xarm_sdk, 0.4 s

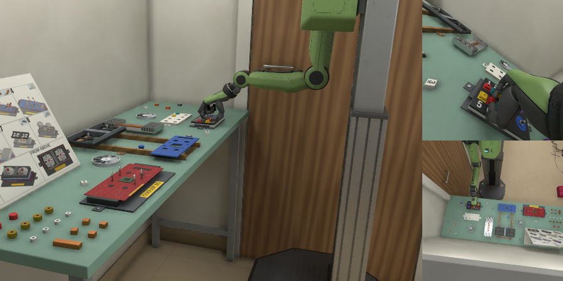R 482 -138 18, 13 2 -99, 99 1 13, 4, tips 18 33 106, 18 60 108, 6 45 62, -11 43 56. Base. Camera -4 1564 454, 26 -92 -28, -96 -28 3
arm.set_servo_cartesian([481.7, -138.3, 18.0, 172.7, -1.0, 90.7])
arm.set_gripper_position(35)
arm.move_thumb(17.8, 33.2, 106.1)
arm.move_index(18.2, 59.6, 108.2)
arm.move_middle(6.4, 44.7, 62.4)
arm.move_ring(-10.7, 43.2, 55.7)
base.move(0.0, 0.0, 0.0)

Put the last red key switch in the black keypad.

arm.set_servo_cartesian([475.0, -138.5, 29.7, 176.5, -1.5, 90.4])
arm.set_gripper_position(60)
arm.move_thumb(17.9, 31.7, 106.1)
arm.move_index(18.1, 61.6, 108.1)
arm.move_middle(6.4, 44.2, 64.8)
arm.move_ring(-10.7, 42.2, 57.7)
